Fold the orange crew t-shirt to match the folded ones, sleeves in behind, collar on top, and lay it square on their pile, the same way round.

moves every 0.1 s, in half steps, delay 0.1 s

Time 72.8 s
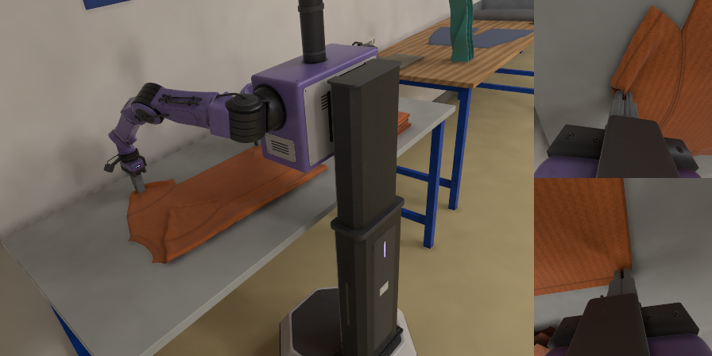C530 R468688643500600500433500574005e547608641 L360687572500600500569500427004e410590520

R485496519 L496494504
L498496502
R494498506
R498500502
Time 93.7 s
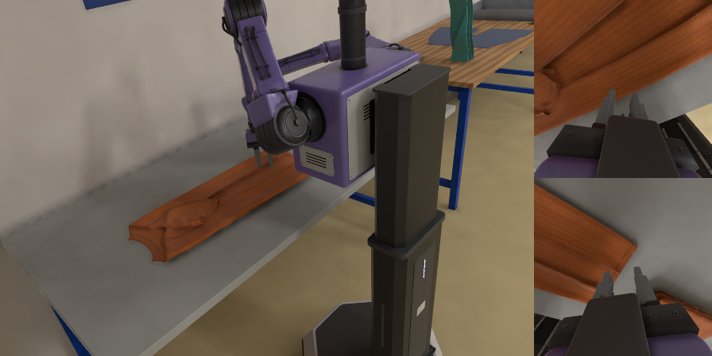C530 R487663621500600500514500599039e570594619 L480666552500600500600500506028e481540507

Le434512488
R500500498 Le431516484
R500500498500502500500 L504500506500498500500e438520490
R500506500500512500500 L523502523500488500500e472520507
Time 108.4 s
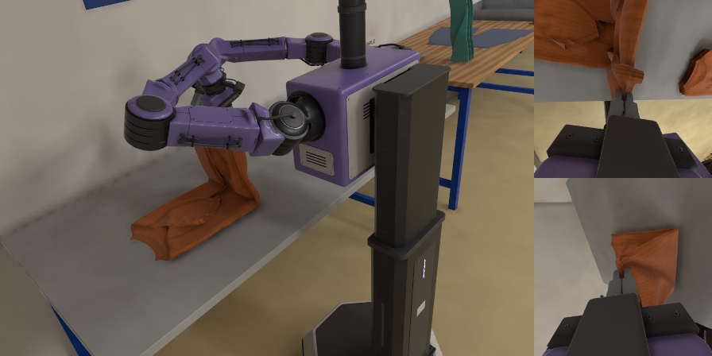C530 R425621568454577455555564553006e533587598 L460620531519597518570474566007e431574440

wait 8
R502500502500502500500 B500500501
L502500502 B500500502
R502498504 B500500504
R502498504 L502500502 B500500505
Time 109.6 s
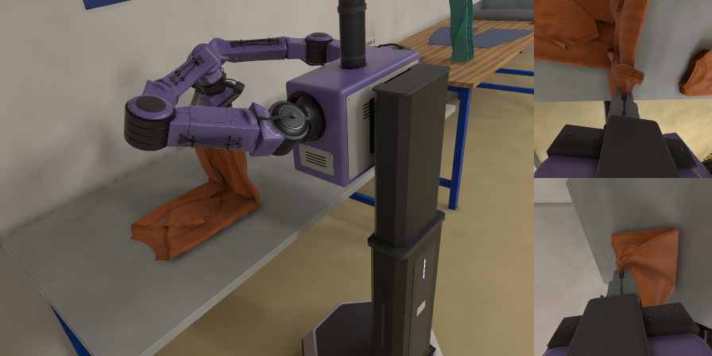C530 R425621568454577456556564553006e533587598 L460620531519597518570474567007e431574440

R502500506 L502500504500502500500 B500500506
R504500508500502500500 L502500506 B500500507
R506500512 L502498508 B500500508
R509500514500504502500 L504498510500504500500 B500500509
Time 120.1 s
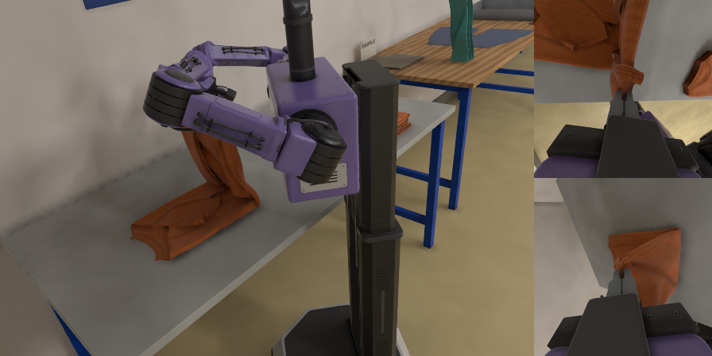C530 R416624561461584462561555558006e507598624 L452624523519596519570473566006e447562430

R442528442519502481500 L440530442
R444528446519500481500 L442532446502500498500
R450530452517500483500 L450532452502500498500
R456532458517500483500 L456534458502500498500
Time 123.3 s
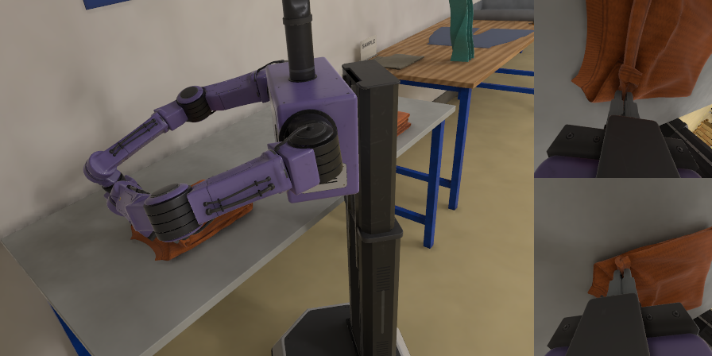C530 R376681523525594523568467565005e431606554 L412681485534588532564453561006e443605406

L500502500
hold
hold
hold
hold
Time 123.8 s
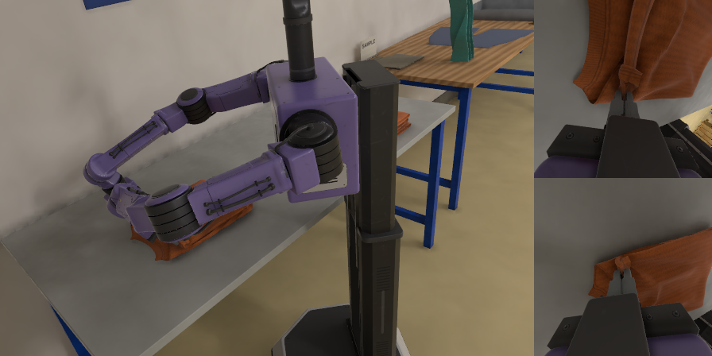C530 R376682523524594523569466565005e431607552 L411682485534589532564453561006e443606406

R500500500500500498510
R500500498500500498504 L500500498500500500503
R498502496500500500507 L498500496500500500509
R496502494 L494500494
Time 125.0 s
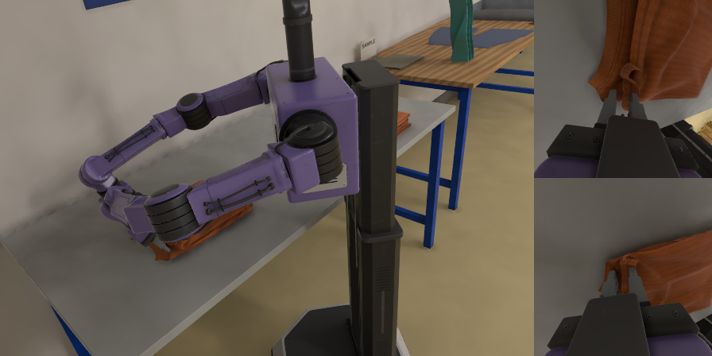C530 R371683518521596519570472566022e432609545 L406683480531590530566457562024e443605406

R467500469483500519500 L469500469488500512500e502492494
R471496471483500519500 L471496473486498512500
R475492477485500517500 L477492477486498512500
R488480490 L490482488490500510500
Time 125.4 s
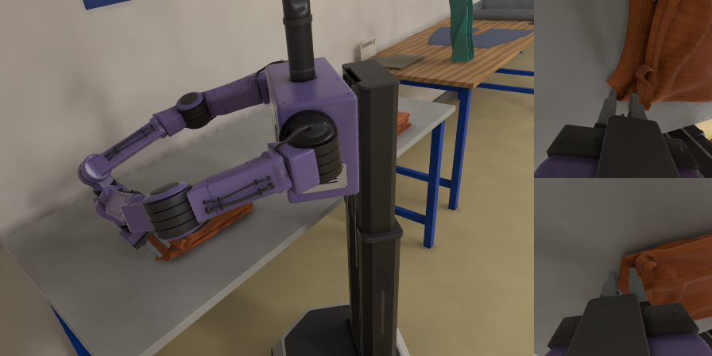C530 R366683513511599510572485568022e431608547 L401682475525594523568466565024e443603405

R500470500 L500470500492500508497
R510454510500500500500e500476544 L510456510494500506500
R516442513502500498497 L515446515494500506500
R517442517504500496500 L517444515e500468496
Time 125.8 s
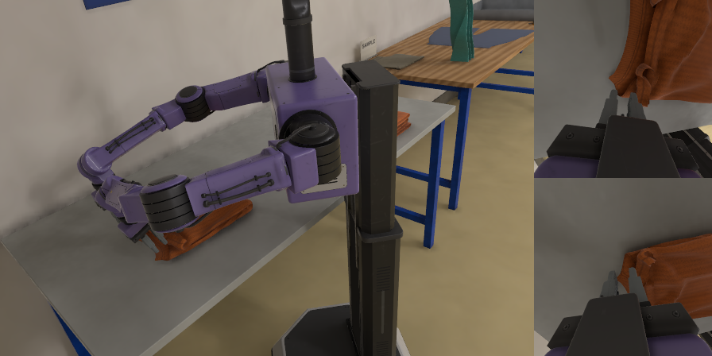C530 R366678513509599508572488569020e431605552 L402677476521596520569471566021e442600404

R515450515 L517452515496500504500
R510468510 L510468510
hold
R502494502
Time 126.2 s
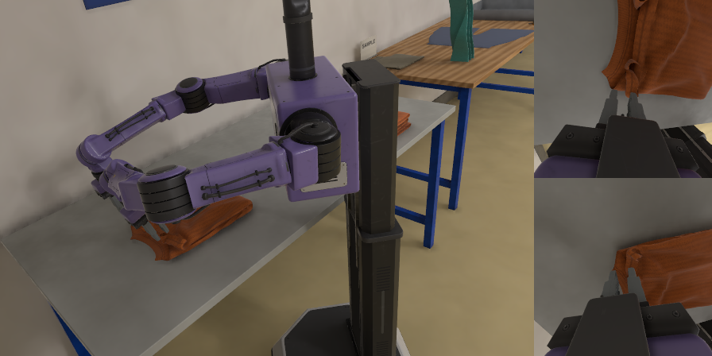C530 R368670516510599510572486568019e430599557 L404670478518597518570474567021e443594404

hold
hold
R508502506498500504495 L508500508496500504493
R518504511494500508490 L515504517490500510488
R531508521488500512500e513496588 L525506529485502517500
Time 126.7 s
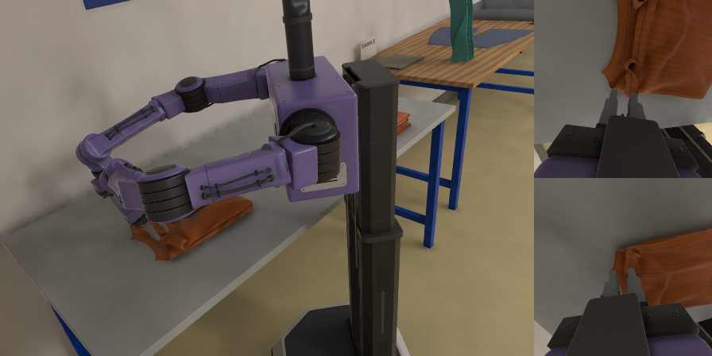C530 R369670516509599509572487568009e431599561 L404670479517597517570476567009e442593404

R539508527485500515500e524498605 L531508537479502521500
R545510530483500517500e534500613 L536510543477500525500
R547510530483500517497e538498605 L538510545475500527497
R547512528483500517500e542504597 L536512543477500525500
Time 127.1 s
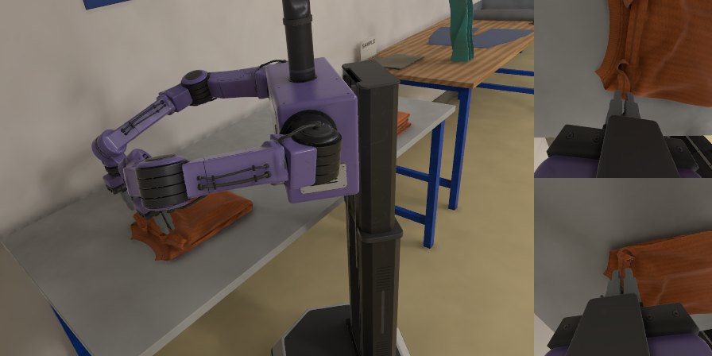C530 R375671520500600501572499569002e435598579 L409671485505600505572493569001e441588412

R545514524485500515495 L533512539479500523495
R537514521486500512500 L529514531483500519500
R529516517490500508500 L521514523487500514500
R518520511 L515518515
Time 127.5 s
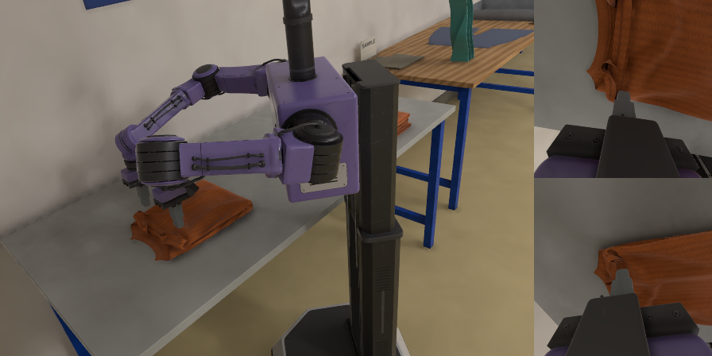C530 R382674525491599492572512568000e442599591 L415673491492599493572510569000e439584422

R510524508498500502500 L508522510
R506528504 L504528504
R504532504 L504532502
R504536502 L504536504e496526506
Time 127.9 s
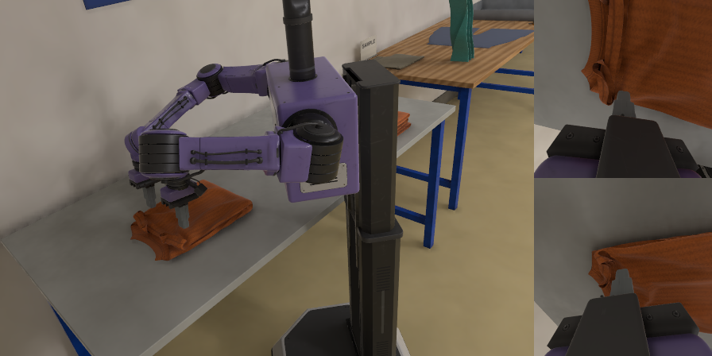C530 R384678526490599491572514568000e443601592 L416677493490599491572514568000e439586425

R502536502 L504536504
R502536502 L504536502
R502534502 L502534502
R502530502e502516500 L502530502
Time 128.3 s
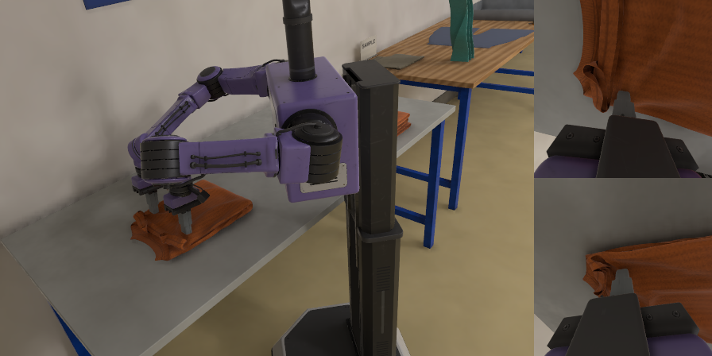C530 R385684526490599491572514568000e442603591 L417684493490599491572513568000e438590426

R502522502e502518500 L502524502
R500514500e502512500
R500506500
R500502500
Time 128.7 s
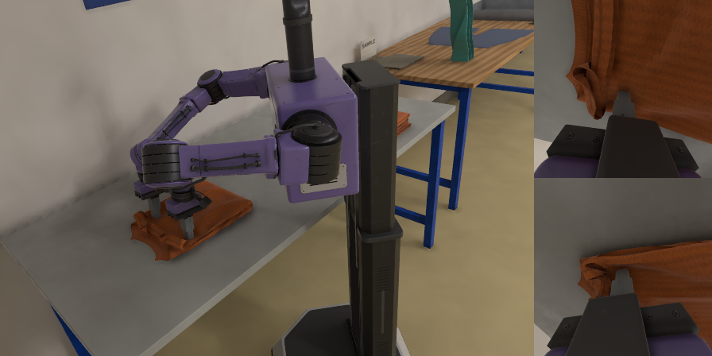C530 R385687527490599491572514568000e443605591 L417687493490599491572513568000e438591427

hold
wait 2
R500502500 L500506500
R500504500 L500510498
R500504500498500500500
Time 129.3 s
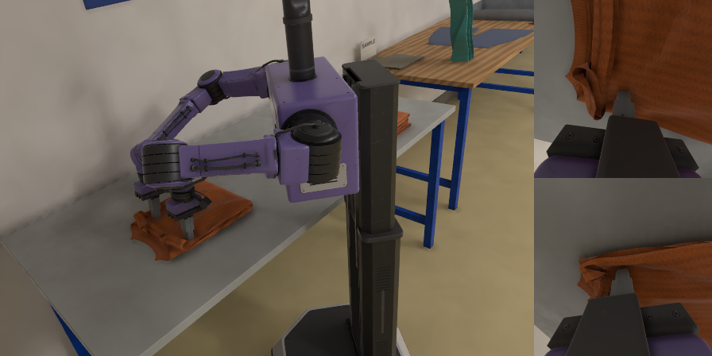C530 R385688527490599491572514568000e443605591 L417688493490599491572513568000e438592427

R500504500498500500512 L500506498498500500512
R496502496 L496502496
R492500492500500500524 L492500492500500500520
R490498488 L490500490
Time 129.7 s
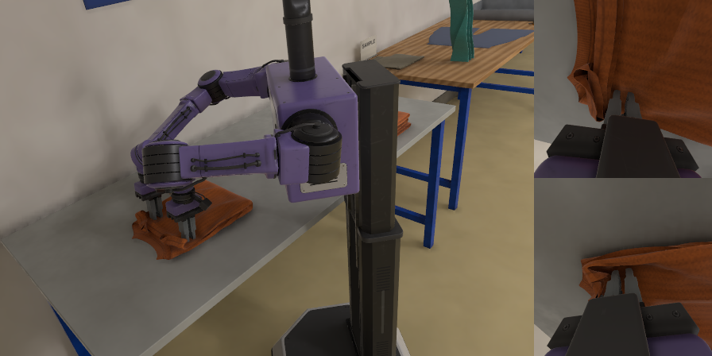C530 R385688526490599490572514568023e442606591 L417688493490599490572514568023e438592427

R488498488500500500512 L488502488500500500513
R486498487 L486502487
R486500489500500500512 L486502487498500500512
R486500489 L486500487
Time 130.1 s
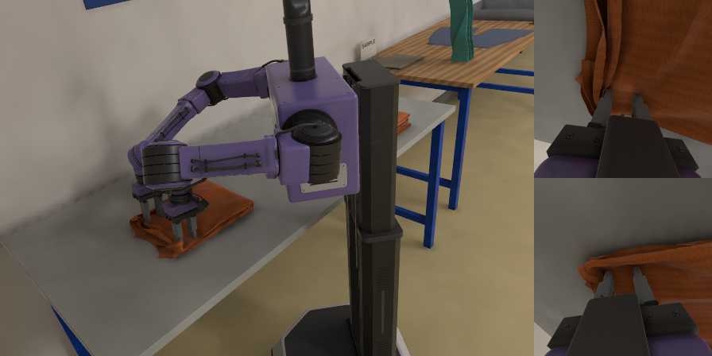C530 R383687524490599490572514568048e441605588 L415688491490599490572514568047e438592426

R488500488500500500512 L488500486500500500512e500506490
R486498487 L486500487e501504484
R486498487500500500512 L486502487500500502512e500506490
R486498487 L486500487e500506492
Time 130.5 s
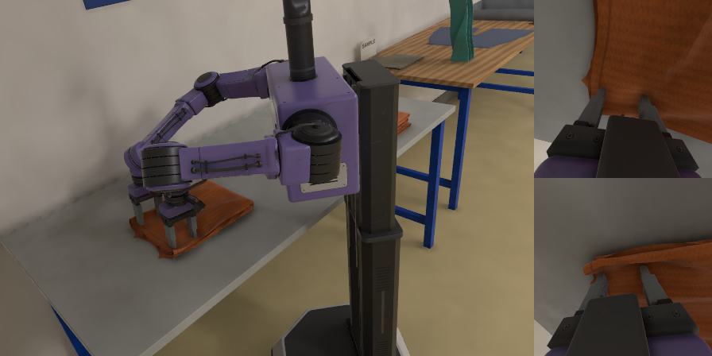C530 R380687522490599490572514568072e439606586 L413687489490599491572513568072e438592424

R488498486500500500512 L486500487498500502512e500504494
R488500488 L486502487e502500490
R488498488500500502504 L488500486498500500503
R488500490 L488502488
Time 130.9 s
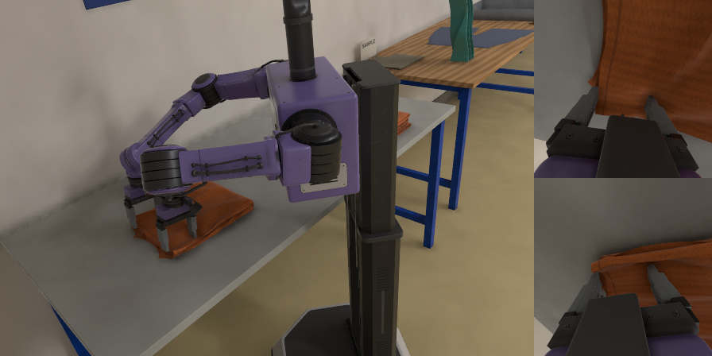C530 R378687520490599490572513568088e438606583 L411687487490599491572514568087e439592422

R492500492 L492502490
L494502494
hold
hold
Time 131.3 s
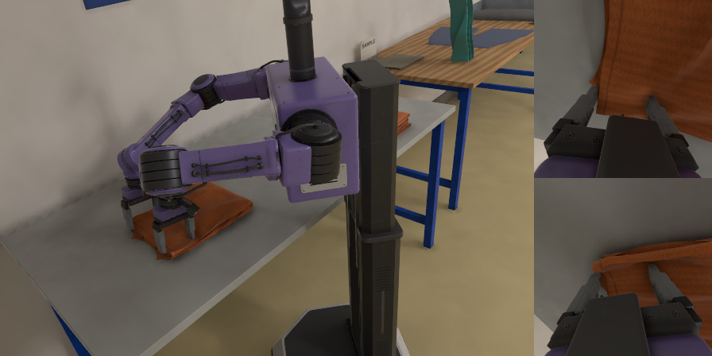C530 R377687519490599491572514568088e438606582 L409687486490599490572514568087e439592422

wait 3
R498498498 L498498498
R496494498 L498494496500500502503
R496488498 L496490496
R498484498500500500503 L496484494500502500504
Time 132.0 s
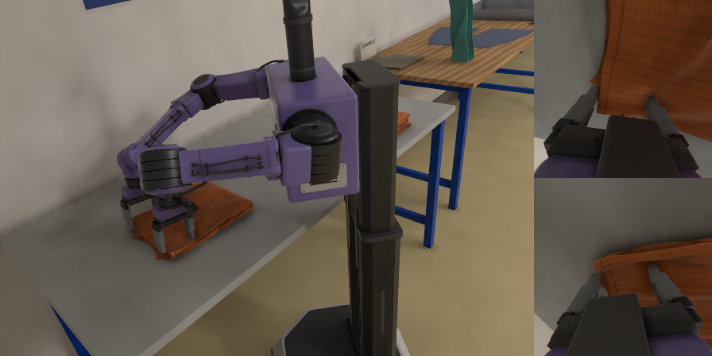C530 R377686519490599491572514568088e437605582 L409686486490599491572514568087e439591421

R500476500500496498500 L496478496500504498500
R502470502502492498500e500490504 L496470496502508498506
R502462502504484496500e500488502 L496466496502516496500
R504458504508478496503e498488498 L496462496504522494500
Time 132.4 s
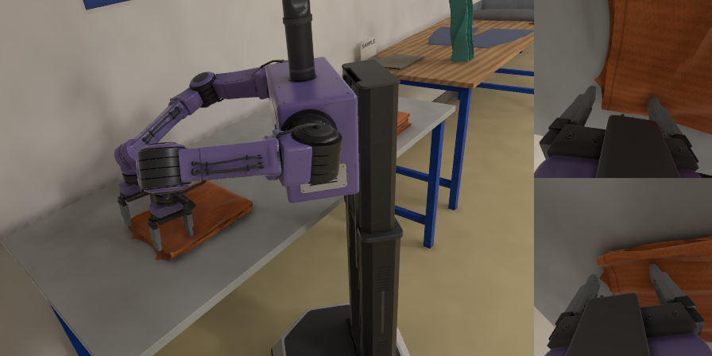C530 R377682519491599491570513570091e437604582 L408682485490599491574513566093e439590420

R504458506508474496500 L496464496504528492500
R508464508508470496500 L498468498504530492500
R516474511508468496500 L498476500504532492500e503502482
R527480521508466496500 L500480504502532494500e501512486
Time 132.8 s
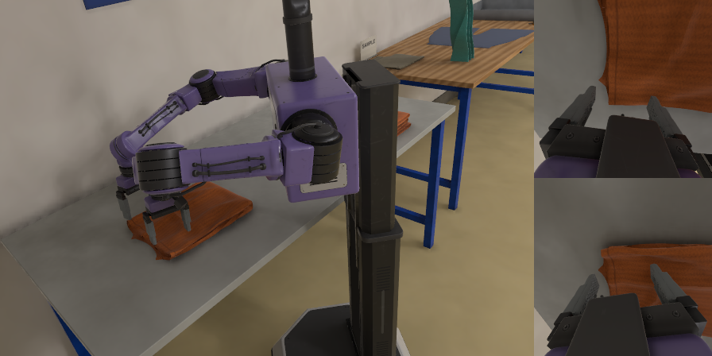C530 R378675520495600494557508582094e437601583 L408676485494600495585508552093e440588416

R545486532506464496500 L498486506502534494500e502514488
R564488542506460496500 L498488510502536494500
R580490551504456496500 L499490514502538494500
R590490557506454496500 L499490518504540496500
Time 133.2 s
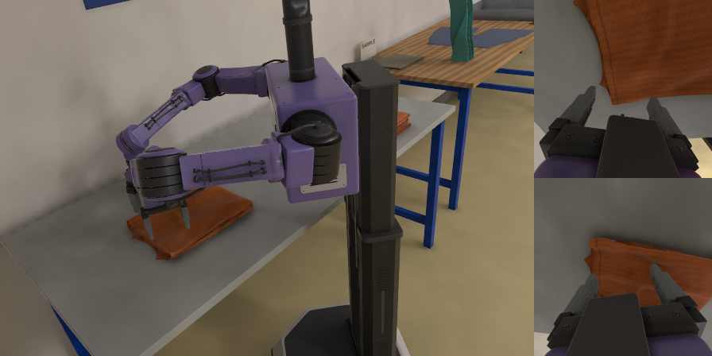C530 R386673525497600497540504592094e440600588 L408674486497600497593504536093e440590415

R596492559504454496500e555496572 L497492520504540496500
R596492555504454498500e561498572 L497494520502542496500
R588496549504456498500e556502560 L497496520502542498500
R580498541504456498500e552504550 L495498520500542498500
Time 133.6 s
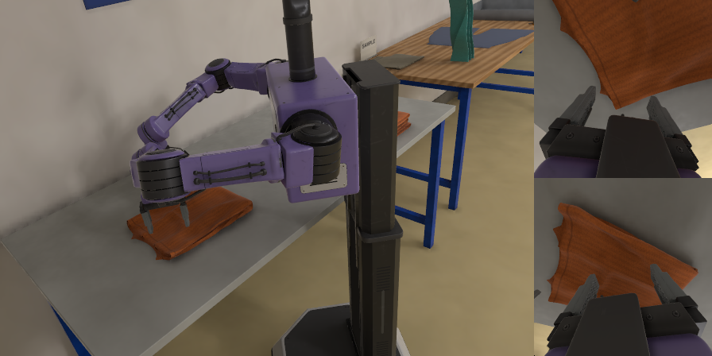C530 R403671536499600499511502599094e452598603 L407673489499600499600501509093e439592416

R569500530502456498500 L493500522500542500500
R563500520502456498500 L491500524500542500500
R559502514500454498500 L489502528500544500500e495522526
R556504510500454498500 L489504532500546500500e497526530
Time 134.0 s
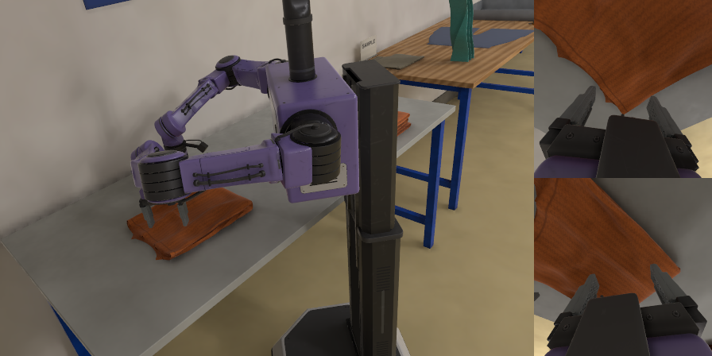C530 R413671540499600499488501599094e457599608 L406673493500600500599500488093e439594419

R554506506500452498500 L487504536500550500500
R554506504500452498500 L485506539500550500500
R552506502500454500500 L485506541500548500500
R548508500500458500500 L485508541500546500500
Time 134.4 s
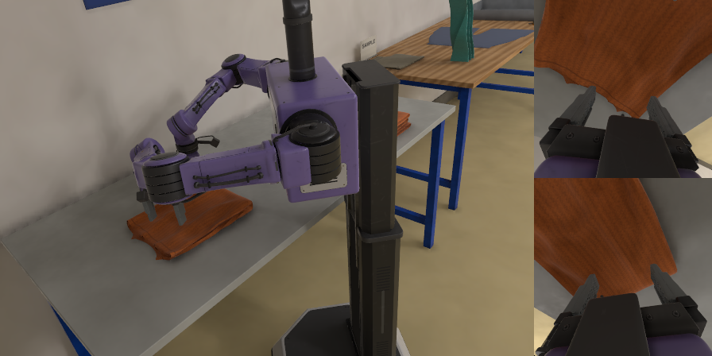C530 R423672541500600499458501591094e463599613 L403674500500600499590500457093e438599426

R544510498500462500500 L485508537500542502500
R538510499500466500500 L487510534500538502500e503524534
R530510499500470500500 L489512528500530502500
R522512497500476500500 L491512524502524500500
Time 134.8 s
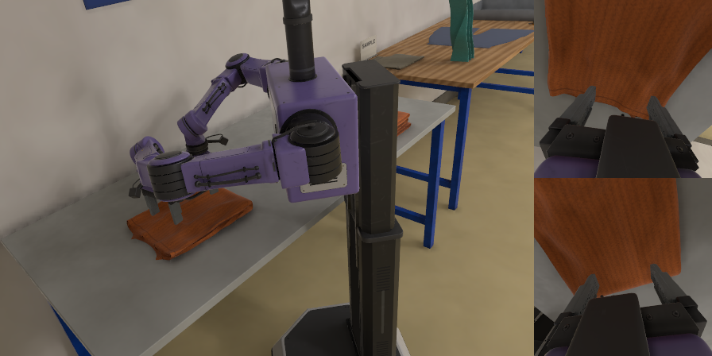C530 R429674541500600499442501581094e466600614 L401675505500600499579500439093e438601432

R514518497500482500500 L493518516500518500500
R510524498500488500500 L494522512500516500500
R506532498500492500500 L496530510500512502500
R506536500500494500500 L498534508500510502500
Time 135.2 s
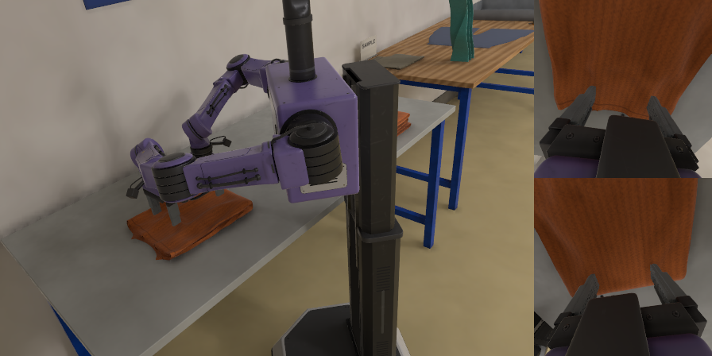C530 R432677540500600499433501574094e466601614 L400679508500600499571500430093e439605437

R504536500 L498534506
R502530498500496500500e496514496 L498530504500506500500
Re498516496
L500510502
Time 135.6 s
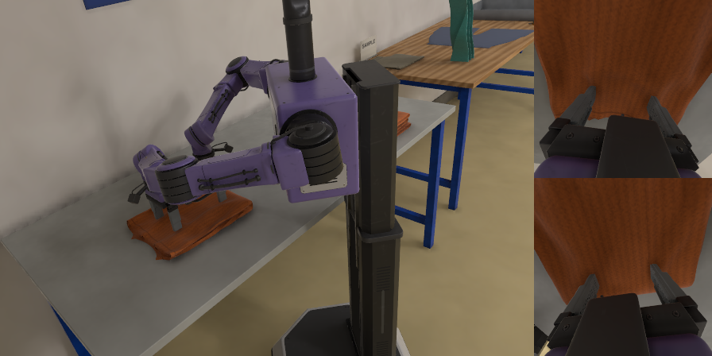C530 R432683540500600499431501573094e466604614 L400684509500600499569500427093e440608439

R500502500 L498502500
hold
hold
hold
R502502500 L500502500
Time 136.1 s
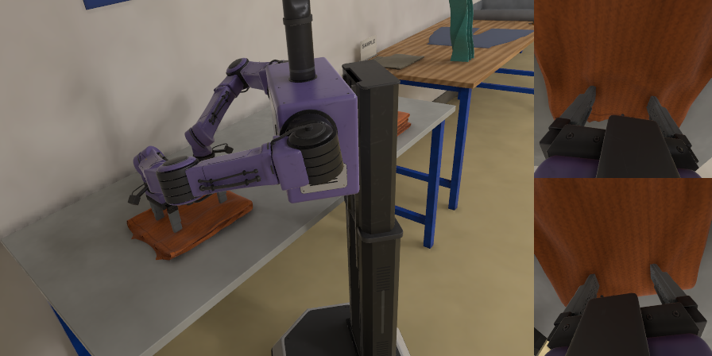C530 R432683540500600499431501573094e466604614 L400684509500600500568500427093e440608439

R502508500 L500506500
R502512500 L500508500
R500514500 L500510500
R500514500 L500510500
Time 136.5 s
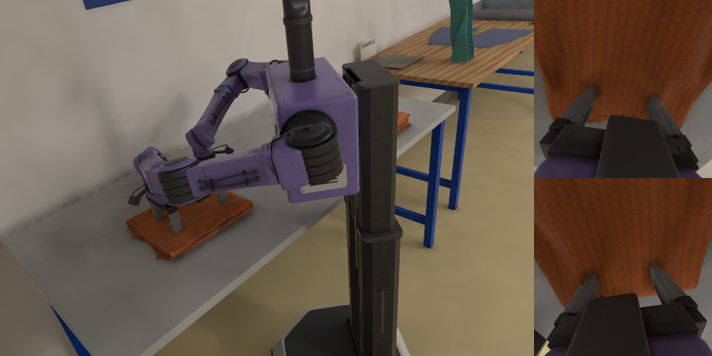C530 R432684540500600499431501573094e466605614 L399685509500600500568500427093e440608439

R500510500 L502508500
R500506500 L502506500
R500504500
R500504500 L500504498
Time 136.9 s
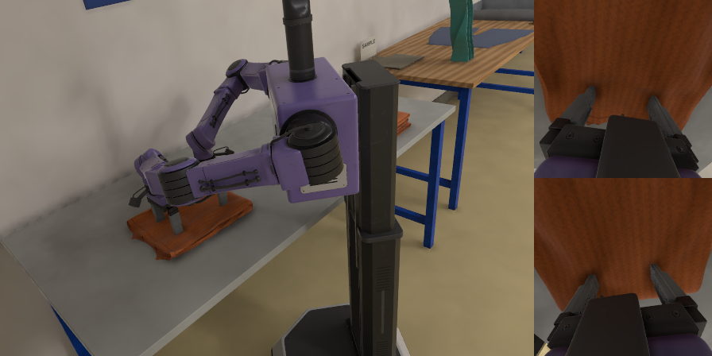C530 R432686540500600499431501573094e465605613 L400687509500600500568500427093e440609440

R500504500 L500504500
L500504500
L500502500
hold
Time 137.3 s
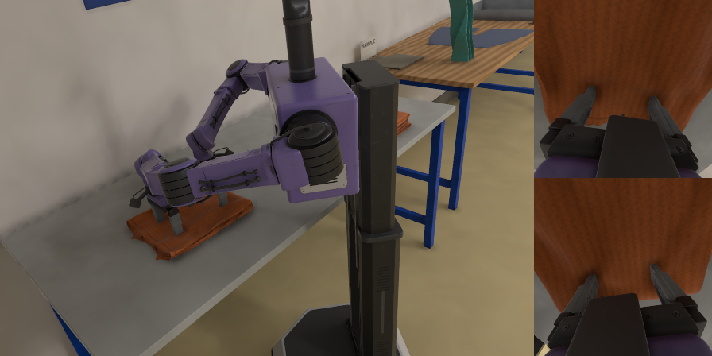C530 R432687540500600499431501573094e465605613 L400687509500600500568500427093e440609440

hold
R500502500 L500502500
R500506500502500500500 L500506500502498500500
R500508500
R500508498
L500500500
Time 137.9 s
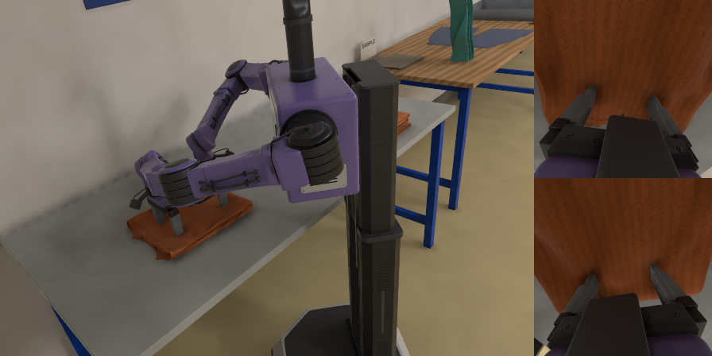C530 R432688540500600500431500573094e465606613 L400688509500600500569501428093e440610439

R502504500 L500500500
L500502500
hold
hold
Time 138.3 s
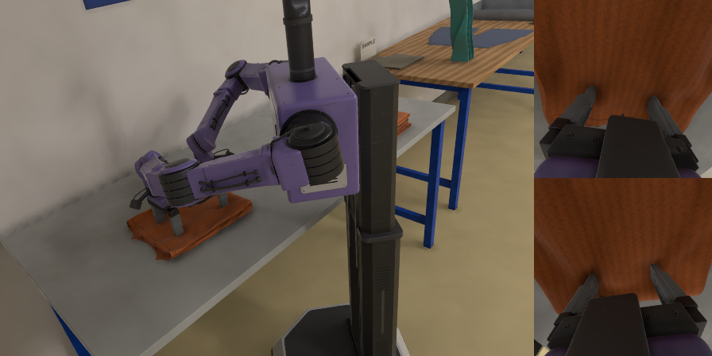C530 R432688540500600500431500573094e465606613 L400688509500600500569501428093e440610439

R500502498
R500502498500498500500 L500502498500498500500
R498502498500496500500 L502502494500496500500
R498502498500492500500 L506502490500494500500
R496502498500490500500 L507502486500490500500
